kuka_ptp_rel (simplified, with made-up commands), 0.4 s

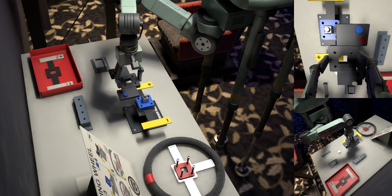R joints 46 112 -70 114 -62 98 -16, 610 115 1000, 0 -1 -100, 100 0 0, 72. Torso joints 617. Base. Camera 883 1000 1844, -26 -65 -71, -94 33 4

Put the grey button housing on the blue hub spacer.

PTP_REL {A1 -9.24, A2 0.41, A3 1.32, A4 0.44, A5 1.05, A6 0.63, A7 10.27}
GRIP(65.9)
